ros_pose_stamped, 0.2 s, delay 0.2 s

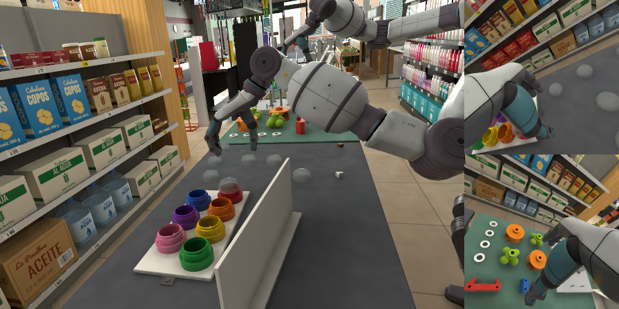R 763 58 272, 0 0 -100, 100 0 0, 119, tips 21 -14 152, 30 130 154, 6 130 155. L 683 666 115, 0 0 -100, -85 -52 0, 82, tips 21 -7 153, 30 -109 155, 5 -109 155. Base. Camera 179 1320 402, 58 -73 -35, -80 -58 -12
right_pose: {position: {x: 0.7632, y: 0.0584, z: 0.2717}, orientation: {x: -0.707, y: -0.707, z: 0.000, w: 0.000}}
right_gripper: {position: 0.1190}
right_thumb: {thumb_x: 0.0213, thumb_y: -0.0136, thumb_z: 0.1519}
right_index: {index_x: 0.0299, index_y: 0.1296, index_z: 0.1536}
right_middle: {middle_x: 0.0057, middle_y: 0.1303, middle_z: 0.1545}
left_pose: {position: {x: 0.6830, y: 0.6657, z: 0.1146}, orientation: {x: -0.871, y: 0.490, z: 0.001, w: 0.000}}
left_gripper: {position: 0.0821}
left_thumb: {thumb_x: 0.0211, thumb_y: -0.0067, thumb_z: 0.1532}
left_index: {index_x: 0.0297, index_y: -0.1093, index_z: 0.1550}
left_middle: {middle_x: 0.0055, middle_y: -0.1091, middle_z: 0.1548}
base: {forward: 0.0000, left: 0.0000, turn_left: 0.000}

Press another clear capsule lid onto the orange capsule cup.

right_pose: {position: {x: 0.7634, y: 0.0582, z: 0.2717}, orientation: {x: -0.707, y: -0.707, z: 0.000, w: 0.000}}
right_thumb: {thumb_x: 0.0212, thumb_y: -0.0135, thumb_z: 0.1519}
left_pose: {position: {x: 0.7213, y: 0.5770, z: 0.1031}, orientation: {x: -0.906, y: 0.423, z: 0.000, w: 0.001}}
left_gripper: {position: 0.0827}
left_thumb: {thumb_x: 0.0211, thumb_y: -0.0062, thumb_z: 0.1532}
left_index: {index_x: 0.0296, index_y: -0.1095, index_z: 0.1550}
left_middle: {middle_x: 0.0055, middle_y: -0.1093, middle_z: 0.1548}
base: {forward: -0.0001, left: 0.0000, turn_left: 0.000}
